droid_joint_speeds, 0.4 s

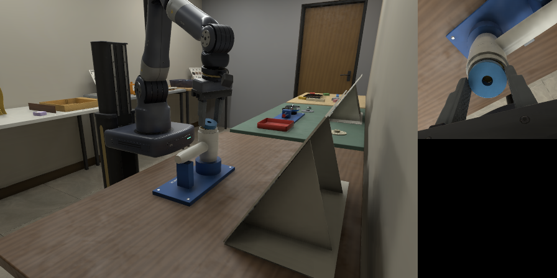R joints 24 27 89 1 73 -4, 418 -155 1024, -15 8 -98, -36 -93 -3, 47. Torso joints 530. Base. Camera 783 -797 1183, -48 83 -28, 87 50 0

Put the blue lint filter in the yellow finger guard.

[0.00, -0.12, 0.18, 0.00, -0.28, 0.00, 0.66, 0.000, 0.000, 0.000, 0.000]
